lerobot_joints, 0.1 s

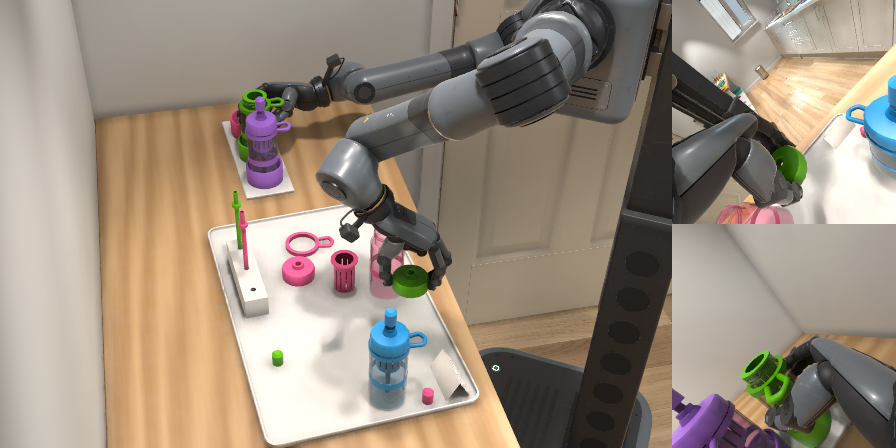R joints 22 12 -37 73 40 -5 65, 669 40 89, 24 94 -25, 97 -25 0, 51, tips 17 11 123, 26 78 125, 6 79 125, -14 43 56. L joints 45 116 -81 134 114 -76 -139, 223 412 129, 1 1 -100, 93 37 1, 51, tips 17 -13 124, 27 -80 124, 6 -80 124, -14 -43 56. Torso joints 770. Camera -85 1511 1183, 28 -72 -64, -93 -37 0
{"right_j1.pos": 22.3, "right_j2.pos": 12.3, "right_j3.pos": -36.7, "right_j4.pos": 72.6, "right_j5.pos": 39.7, "right_j6.pos": -5.2, "right_j7.pos": 64.6, "right_grip.pos": 53, "right_thumb_x.pos": 16.6, "right_thumb_y.pos": 10.8, "right_thumb_z.pos": 123.4, "right_index_x.pos": 26.3, "right_index_y.pos": 77.5, "right_index_z.pos": 124.8, "right_middle_x.pos": 5.6, "right_middle_y.pos": 78.9, "right_middle_z.pos": 124.7, "right_ring_x.pos": -13.6, "right_ring_y.pos": 43.1, "right_ring_z.pos": 56.1, "left_j1.pos": 45.1, "left_j2.pos": 115.8, "left_j3.pos": -80.9, "left_j4.pos": 134.5, "left_j5.pos": 114.4, "left_j6.pos": -75.8, "left_j7.pos": -139.4, "left_grip.pos": 53, "left_thumb_x.pos": 16.9, "left_thumb_y.pos": -12.6, "left_thumb_z.pos": 123.6, "left_index_x.pos": 26.5, "left_index_y.pos": -79.7, "left_index_z.pos": 124.4, "left_middle_x.pos": 5.6, "left_middle_y.pos": -80.0, "left_middle_z.pos": 124.4, "left_ring_x.pos": -13.6, "left_ring_y.pos": -43.2, "left_ring_z.pos": 56.1, "t1.pos": 770.2}

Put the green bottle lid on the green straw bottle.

{"right_j1.pos": 22.3, "right_j2.pos": 12.3, "right_j3.pos": -36.7, "right_j4.pos": 72.6, "right_j5.pos": 39.7, "right_j6.pos": -5.2, "right_j7.pos": 64.5, "right_grip.pos": 37, "right_thumb_x.pos": 18.6, "right_thumb_y.pos": 40.7, "right_thumb_z.pos": 117.5, "right_index_x.pos": 25.3, "right_index_y.pos": 63.2, "right_index_z.pos": 122.3, "right_middle_x.pos": 5.6, "right_middle_y.pos": 62.5, "right_middle_z.pos": 120.3, "right_ring_x.pos": -13.4, "right_ring_y.pos": 43.2, "right_ring_z.pos": 56.1, "left_j1.pos": 50.4, "left_j2.pos": 118.3, "left_j3.pos": -75.6, "left_j4.pos": 134.4, "left_j5.pos": 125.1, "left_j6.pos": -80.1, "left_j7.pos": -131.6, "left_grip.pos": 37, "left_thumb_x.pos": 17.7, "left_thumb_y.pos": -29.2, "left_thumb_z.pos": 121.6, "left_index_x.pos": 25.6, "left_index_y.pos": -72.1, "left_index_z.pos": 123.5, "left_middle_x.pos": 5.6, "left_middle_y.pos": -71.3, "left_middle_z.pos": 122.5, "left_ring_x.pos": -13.4, "left_ring_y.pos": -43.3, "left_ring_z.pos": 56.2, "t1.pos": 770.1}
